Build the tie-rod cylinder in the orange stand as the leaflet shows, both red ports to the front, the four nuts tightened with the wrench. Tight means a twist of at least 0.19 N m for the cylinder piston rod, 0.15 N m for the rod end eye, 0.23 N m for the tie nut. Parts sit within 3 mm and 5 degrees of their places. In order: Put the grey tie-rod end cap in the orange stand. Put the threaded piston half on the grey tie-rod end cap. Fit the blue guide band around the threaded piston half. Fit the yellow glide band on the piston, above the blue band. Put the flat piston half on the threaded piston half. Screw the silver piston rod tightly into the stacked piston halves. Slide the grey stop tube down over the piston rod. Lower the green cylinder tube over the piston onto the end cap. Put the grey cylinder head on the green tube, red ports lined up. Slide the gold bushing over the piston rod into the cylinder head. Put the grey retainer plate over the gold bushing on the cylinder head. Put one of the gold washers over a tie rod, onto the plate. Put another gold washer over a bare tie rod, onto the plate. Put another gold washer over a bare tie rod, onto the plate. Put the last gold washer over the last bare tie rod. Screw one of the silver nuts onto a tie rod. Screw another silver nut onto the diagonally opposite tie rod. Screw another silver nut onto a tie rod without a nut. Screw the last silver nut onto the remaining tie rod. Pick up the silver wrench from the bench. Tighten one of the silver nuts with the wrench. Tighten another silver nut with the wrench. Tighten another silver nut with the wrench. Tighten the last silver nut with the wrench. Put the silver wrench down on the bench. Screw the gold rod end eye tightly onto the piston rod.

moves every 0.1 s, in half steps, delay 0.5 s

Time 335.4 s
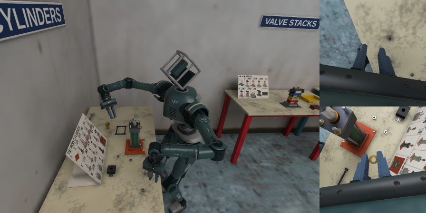C529 R426681529540585465435499424019e437650616 L500709419500600500409500541025e575652420

R550522479500460500500
R520534491500482500500
R504524498
R500510500
hold
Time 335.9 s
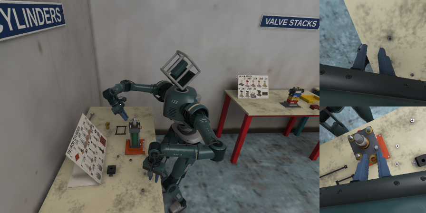C529 R453677517553585500502499400019e436647589 L500709419500600500409500541025e575652420

hold
R502504499502500499500
R504508500
R504506500
hold
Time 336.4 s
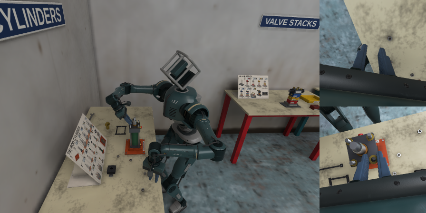C529 R456682515553585505510499400019e436649586 L500709419500600500409500541025e575652420

hold
R500504500
R500508500
R498510501
R500508500
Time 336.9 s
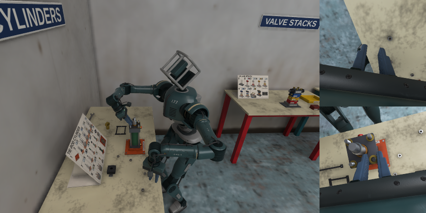C529 R457683515553584505510500400019e436650586 L500709419500600500409500541025e575652420

R500510500
R500514500
R500522500
R500526500
R500516500
hold
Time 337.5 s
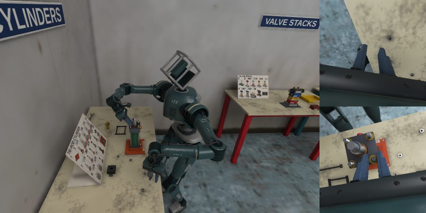C529 R457685516553584505510500400019e436651586 L500709419500600500409500541025e575652420

R500502500
hold
R500502500500500500506
hold
hold
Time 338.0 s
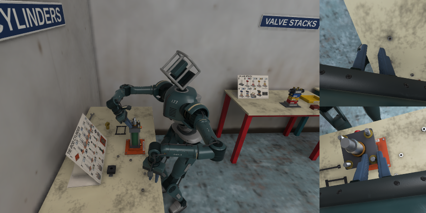C529 R457690516553584505510500400019e436653587 L500709419500600500409500541025e575652420

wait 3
R499476503 L482508529500482500508
R490452508501500502500e500470506 L465516560500462500500
R464462528499500509500e499468522 L455522578500450500500
R438492548498500516500e496484543 L449524584500444500500
R420516562498500520500e497496560 L447526590499442498500
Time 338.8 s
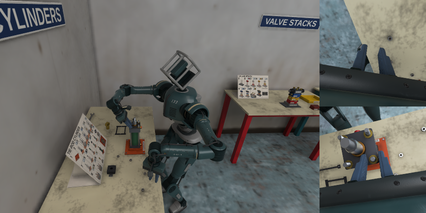C529 R457690515553584505510500400025e436653587 L500709419500600500409500541025e575652420

R413528567499498522500e499498559 L446526592500440500500
R413534567499498522500e502502562 L447526592500440500500
R415536566497500523500 L447524590500440500500
R413540567499500522500 L445526590500440500500
R415542566499500524500 L446526592500438500500
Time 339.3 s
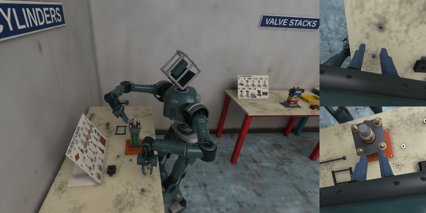C529 R445684525544590504509500400025e435648595 L488715439500600500400500497033e560653420

R418548563499500524500 L446526592500438500500e411514542
R423558560499500522500 L445528590501440502500e415512546
R429570554497500523500 L448536587499442503500
R441580544497500523500 L453542578500444500500
R460574528498498520500 L470546552500460500500
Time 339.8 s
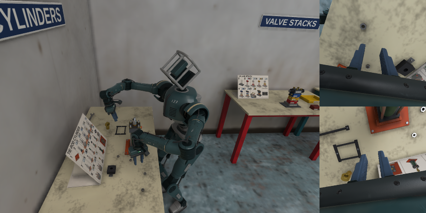C529 R423694541526596503510500400025e436649608 L474721462501600500415500448033e541656424

R480564515500500515500 L488546522500478500500
R493536505499500509500 L498530505
R498512501 L498510501501498502500
hold
hold
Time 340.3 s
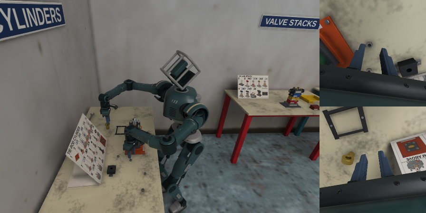C529 R403714556504600500510500401025e438657621 L459732486501600500456500410033e516664439

L500504500500480500500
L500510500500458500500
L500512500500448500500
L499512498500446500500e499506503
L499516498500446500500e499506503
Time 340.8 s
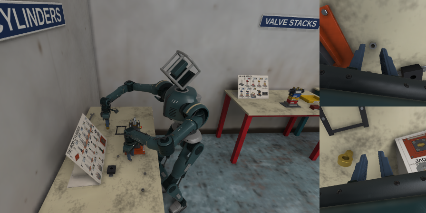C529 R402719557500600500510500401025e439658622 L459736487500600500460500408033e515666440

L498518501500452500500
L501524502500472500500
L500526500
L500520500
L500506500500500500500
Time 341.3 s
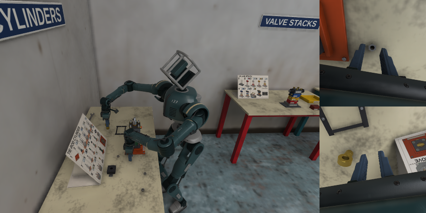C529 R402719557500600500510500401025e439658622 L458740486500600500505500400033e516668440

L500504500
hold
L500504500500500500497
hold
L500504500500500500497
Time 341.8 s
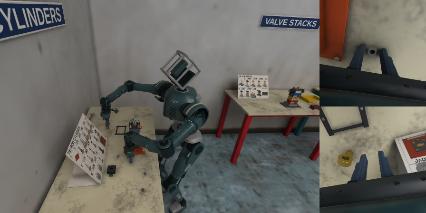C529 R402719557500600500510500401025e439658622 L458744487500600500518500402033e516671441

hold
L502504499502502499497
hold
L502504499499500498497
hold
L501504502500500500497
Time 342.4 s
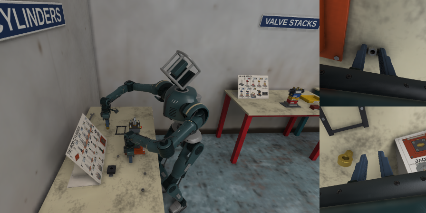C529 R402719557500600500510500401025e439658622 L458744487500600500519500402027e515671441

hold
L502504499502500499497
hold
L502504499499500498497
hold
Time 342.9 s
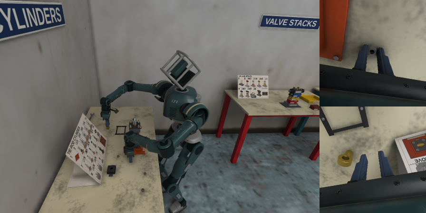C529 R402719557500600500510500401025e439658622 L458744486500600500518500402021e515671441

hold
L500478500500496500500
L500448500500488500500
L498422501500478500500
L501412502500468500500e499458492
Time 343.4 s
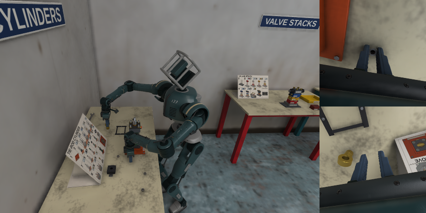C529 R402719557500600500510500401025e439658622 L458744487500600500518500402016e515671441

L500406504500464500500e496452495
L498406505500464500500e497456497
L499408507500464500500e496458500
L499408509499464498500e493454503
L498408516499466498500e490454508
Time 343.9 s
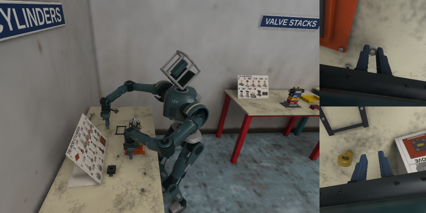C529 R402719557500600500510500401025e439658622 L458734487500600500528500404016e516667440

L497410519500466500500e487452514
L497412523500464500500
L495412530500464500500
L497416538500464500500
L496422547500464500500
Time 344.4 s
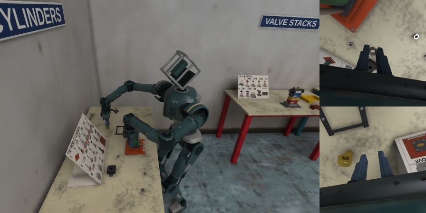C529 R402719557500600500510500401025e439658622 L458708488500600500559500419016e515655439

L492438560500466500500
L493458570500466500500
L493496570500466500500
L495528561500470500500e475498539
L498546536500480500500
